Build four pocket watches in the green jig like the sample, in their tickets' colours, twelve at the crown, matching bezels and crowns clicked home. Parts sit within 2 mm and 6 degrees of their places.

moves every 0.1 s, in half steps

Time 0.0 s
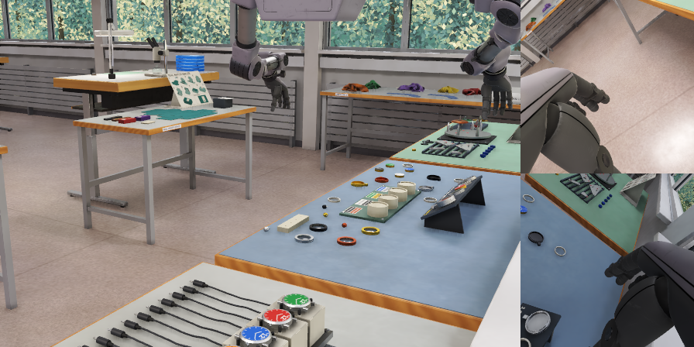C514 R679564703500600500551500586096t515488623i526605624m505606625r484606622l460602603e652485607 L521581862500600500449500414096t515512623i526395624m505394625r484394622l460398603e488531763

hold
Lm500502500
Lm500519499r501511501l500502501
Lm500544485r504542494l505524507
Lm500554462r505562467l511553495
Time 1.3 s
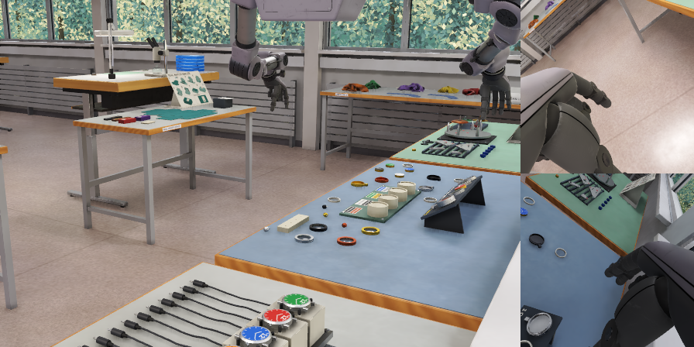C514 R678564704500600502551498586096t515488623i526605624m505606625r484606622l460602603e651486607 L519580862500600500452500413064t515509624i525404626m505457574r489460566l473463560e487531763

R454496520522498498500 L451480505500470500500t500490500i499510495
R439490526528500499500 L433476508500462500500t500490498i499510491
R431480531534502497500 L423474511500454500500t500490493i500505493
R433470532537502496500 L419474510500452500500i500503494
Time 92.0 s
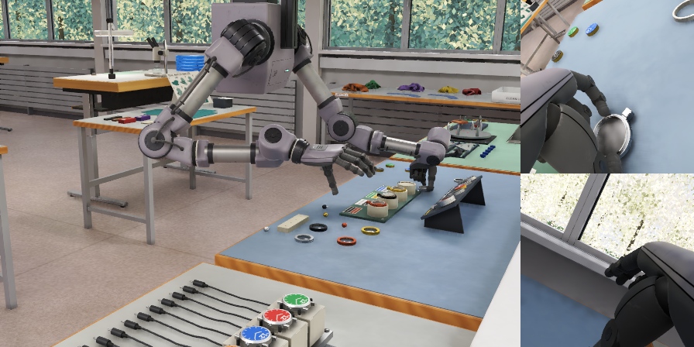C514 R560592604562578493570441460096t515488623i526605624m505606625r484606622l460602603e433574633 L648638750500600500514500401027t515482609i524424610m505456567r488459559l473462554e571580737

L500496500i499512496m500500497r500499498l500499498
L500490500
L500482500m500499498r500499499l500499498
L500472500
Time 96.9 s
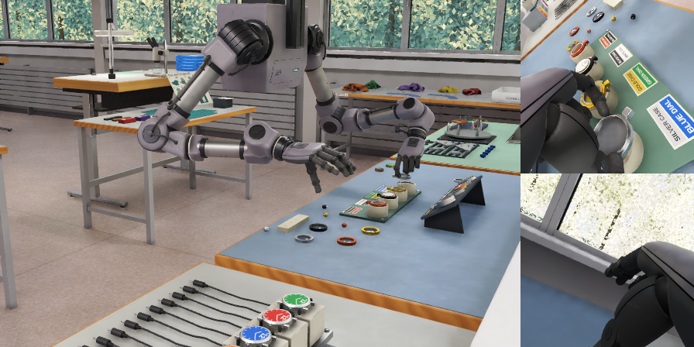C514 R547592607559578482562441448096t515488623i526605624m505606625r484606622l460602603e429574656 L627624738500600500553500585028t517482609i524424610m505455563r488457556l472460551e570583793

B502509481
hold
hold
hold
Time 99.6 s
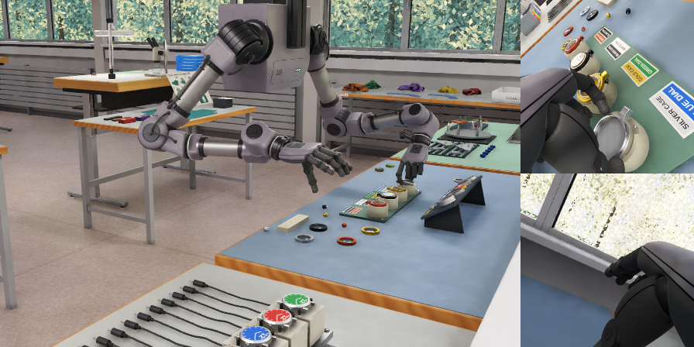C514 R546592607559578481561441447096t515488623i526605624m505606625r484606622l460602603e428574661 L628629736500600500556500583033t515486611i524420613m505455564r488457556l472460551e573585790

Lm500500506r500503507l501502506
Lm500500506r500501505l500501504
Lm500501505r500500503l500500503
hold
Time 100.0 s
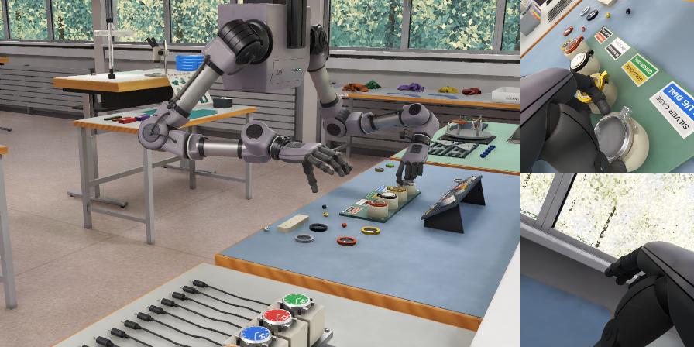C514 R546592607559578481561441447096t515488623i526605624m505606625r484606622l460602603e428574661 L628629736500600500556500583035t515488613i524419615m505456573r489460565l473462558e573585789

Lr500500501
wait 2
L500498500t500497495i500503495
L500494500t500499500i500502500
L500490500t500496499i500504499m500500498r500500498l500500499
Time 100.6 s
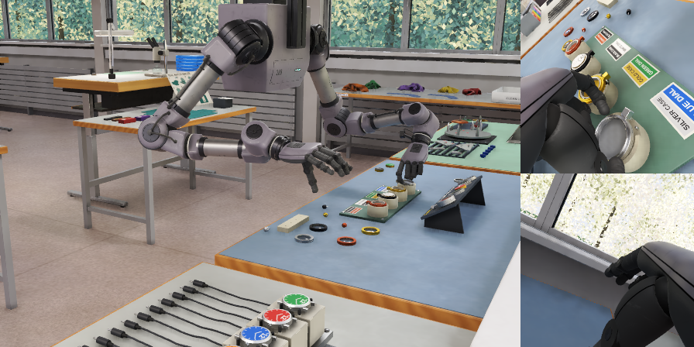C514 R546592607559578481561441447096t515488623i526605624m505606625r484606622l460602603e428574661 L628628736500600500556500583032t515486611i524421613m505457574r489460566l473462559e573585790

L502488500t500498498i500502498m500500501r500500501l500500501
L506488505500496500500t500498499i500501499m500500501r500499500l500500501
L511488509500492500500t500498499i500501499m500500498r500499498l500500498
L528494523500482500500t500501500i500498500m500499500r500500501l500501500
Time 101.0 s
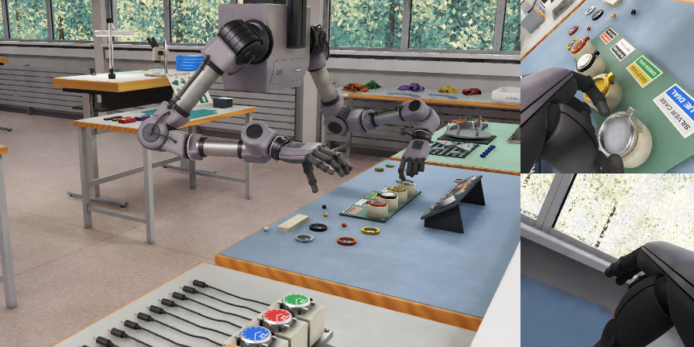C514 R546592607559578481561441447096t515488623i526605624m505606625r484606622l460602603e428574661 L630625737500600500552500585028t516483610i524423611m505457573r489459564l473462558e574583792

L547498537500470500500t500499499i500501499m500500499r500501500l500500499
L563500550500458500500t500498499i500502499m500500498r500500498l500499498
L577500560500448500500m500500497r500500497l500500497
L588500567500442500500t500501499i500499499m500500502r500500502l500500502
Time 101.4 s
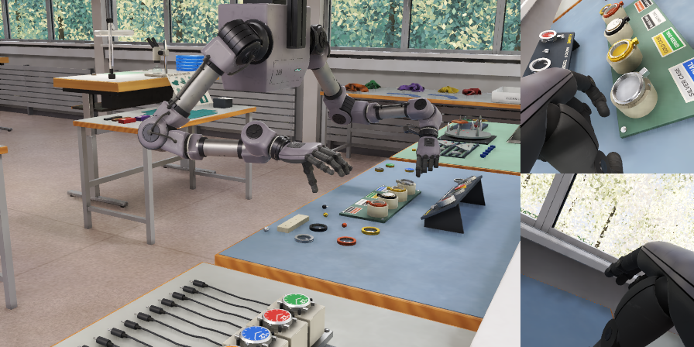C514 R546592607559578481561441447096t515488623i526605624m505606625r484606622l460602603e428574661 L645625749499600500521500598026t516482609i523425610m505456571r489460563l473462556e579575803

L590500569500442500500t500501499i500499499
L590500567500442498500t500502500
L590500569500440498500t500501500
L590500569500440498500
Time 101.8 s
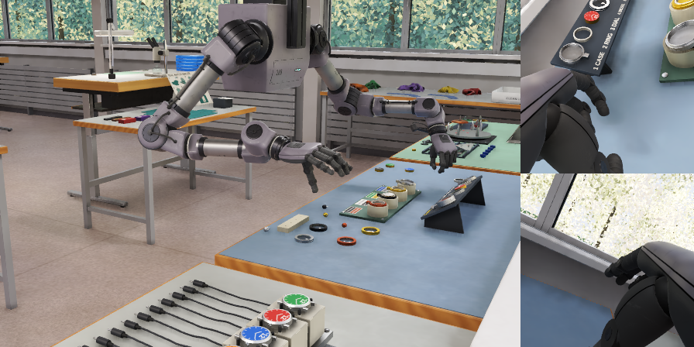C514 R546592607559578481561441447096t515488623i526605624m505606625r484606622l460602603e428574661 L662625762499600500482500598028t516484608i524424609m505456574r489460566l473462560e584568809

L590500569500442498500
L592500569500440498500
L588500567502442498500
L577500558502450498500
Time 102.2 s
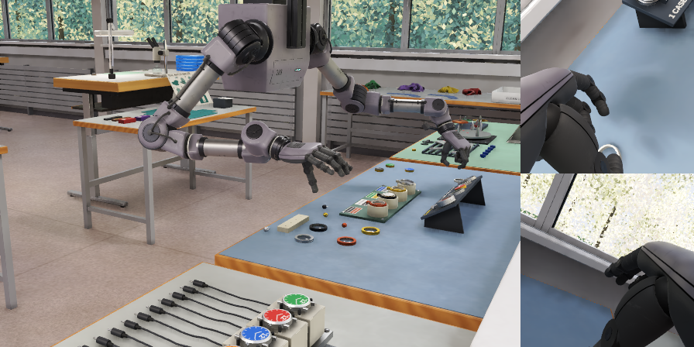C514 R546592607559578481561441447096t515488623i526605624m505606625r484606622l460602603e428574661 L683625778499600500439500579029t516484608i524424609m505456574r489460566l473462560e590565807

L564502548502458498500
L543502532500470498500
L524502518500482498500
L511502509
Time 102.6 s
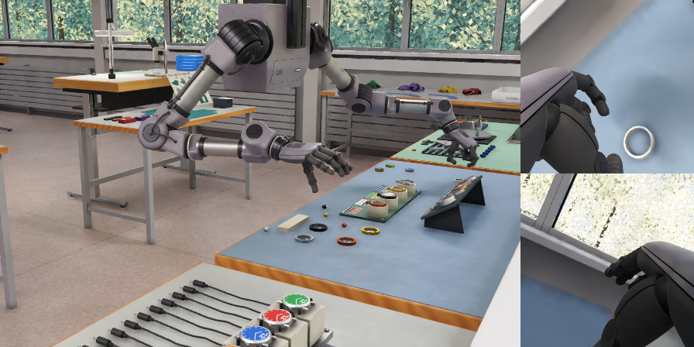C514 R546592607559578481561441447096t515488623i526605624m505606625r484606622l460602603e428574661 L691625785500600499424501566029t516484608i524424609m505456574r489460566l473462560e594564802

L504502500502498500500
hold
L500500500
L500502500
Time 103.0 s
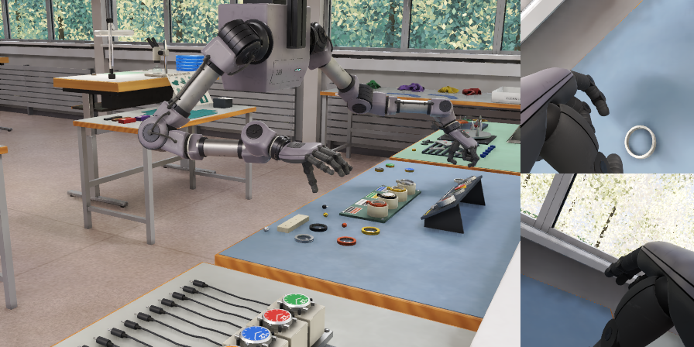C514 R546592607559578481561441447096t515488623i526605624m505606625r484606622l460602603e428574661 L691625785500600500424500565029t516484608i524424609m505456574r489460566l473462560e595564802

L497520494
L493540487
L489550485
L491548487
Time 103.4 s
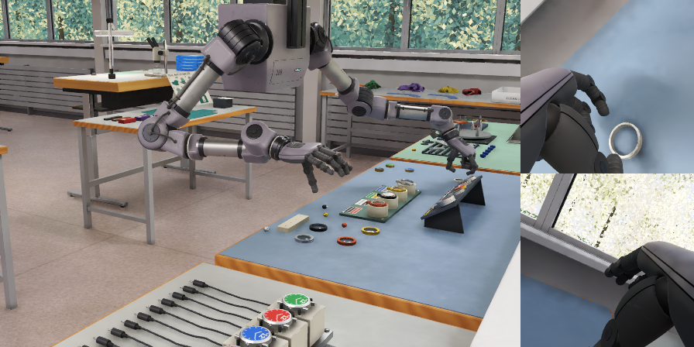C514 R546592607559578480561441447096t515488623i526605624m505606625r484606622l460602603e428574661 L690634783500600500424500565029t516484608i524424609m505456574r489460566l473462560e595567798

L495538491
L498524498
L500514500
L500508500
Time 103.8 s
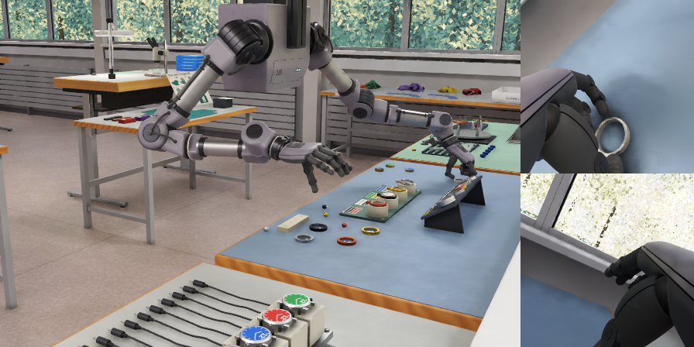C514 R546592607559578481561441447096t515488623i526605624m505606625r484606622l460602603e428574661 L689639782500600500424500565029t516484608i524424609m505456574r489460566l473462560e595569795

hold
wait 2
Lt500495500i500503500
Lt500493500i500505500
hold
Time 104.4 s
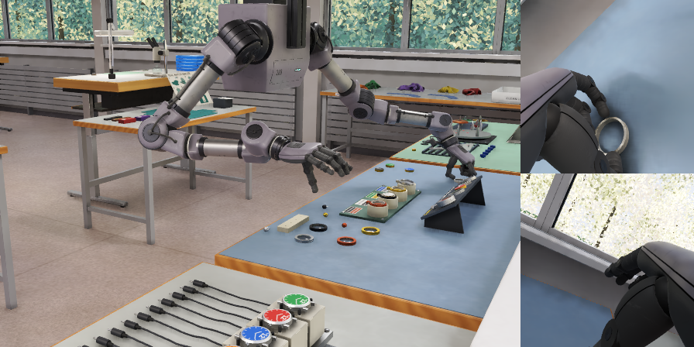C514 R546592607559578481561441447096t515488623i526605624m505606625r484606622l460602603e428574661 L689639782500600500424500565023t516480608i523427609m505456574r489460566l473462560e595569795

Li500505500
Lt500501500i500501500r500500499
Lt500499499i500503499m500500497r500500497l500500498
hold
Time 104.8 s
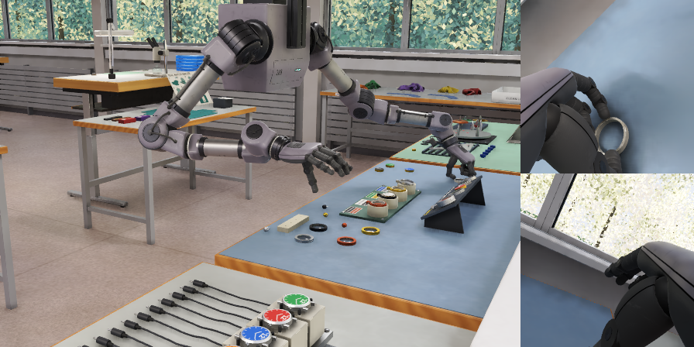C514 R546592607559578481561441447096t515488623i526605624m505606625r484606622l460602603e428574661 L690639782500600500424500565022t515479608i523429609m505456572r489460564l473462559e595569795

Lt501496499i500503499m500500497r500500497l500500497
Lm500500497r500500497
Lm500500497r500500497l500500498
Lm500500497l500500498
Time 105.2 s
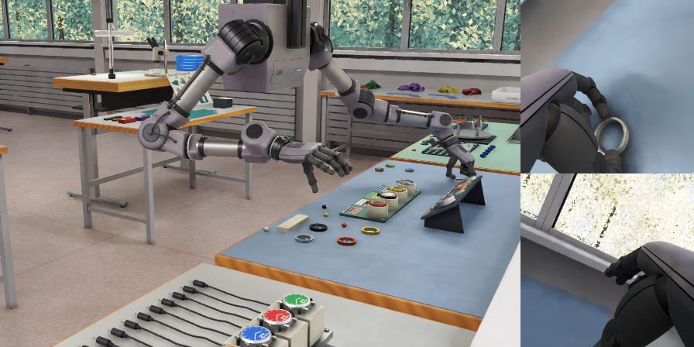C514 R546592607559578481561441447096t515488623i526605624m505606625r484606622l460602603e428574661 L690639782500600500424500565022t515479608i523429609m505456569r489460561l473462556e595569795

L500498500m500500497r500499498
L500494500500498498500
L500486500r500499499l500499499
L500478500500500500500
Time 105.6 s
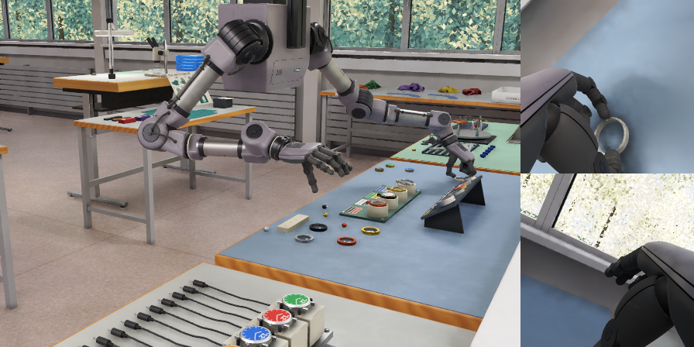C514 R546592607559578481561441447096t515488623i526605624m505606625r484606622l460602603e428574661 L689637782501600500424500565022t516479608i523428609m505456566r488459559l473462554e594569796

L496466498
L485452489
L466450477
L447456463
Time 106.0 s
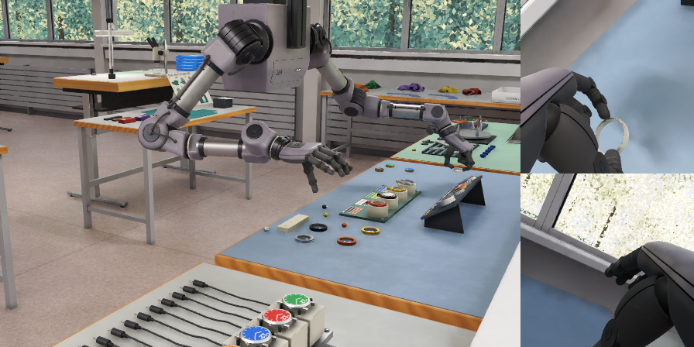C514 R546592607559578481561441447096t515488623i526605624m505606625r484606622l460602603e428574661 L685627778501600501424500565022t516479608i523428609m505456566r488459559l473461554e589568804

L429470449
L412486435
L402498428
L402500428
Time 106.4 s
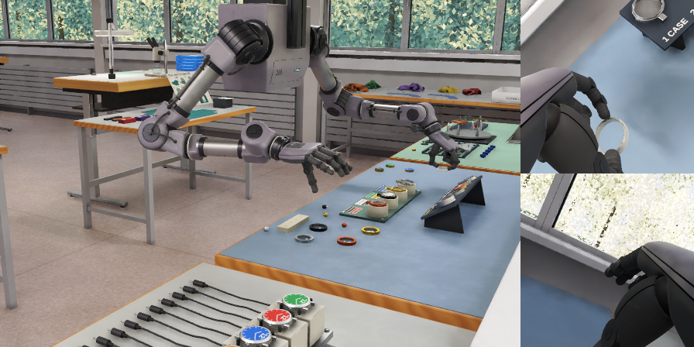C514 R546592607559578481561441447096t515488623i526605624m505606625r484606622l460602603e428574661 L665624764501600501424500565022t516479608i523428609m505456566r488459559l473461554e575569814

L404500430
L404500430
L404502428
L404502428
